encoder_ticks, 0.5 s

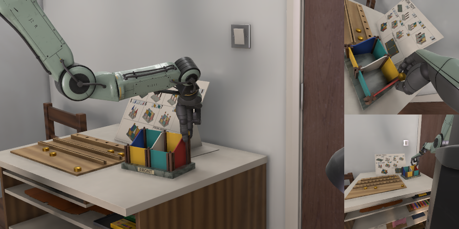R joints -20 24 72 32 -78 -62, 597 307 120, 0 0 -100, 18 98 0, 25, tips 19 32 148, 31 78 150, 9 76 149, -13 50 72. Torso joints 811. Base. Camera 451 -1491 581, 6 98 -21, 100 -6 -4
1825,2324,2866,2414,1164,1344,25,19,32,148,31,78,150,9,76,149,-13,50,72,811,0,0,2048

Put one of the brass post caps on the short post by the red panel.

1824,2326,2894,2410,1139,1361,29,19,33,149,31,80,150,9,77,150,-13,48,79,811,0,0,2048
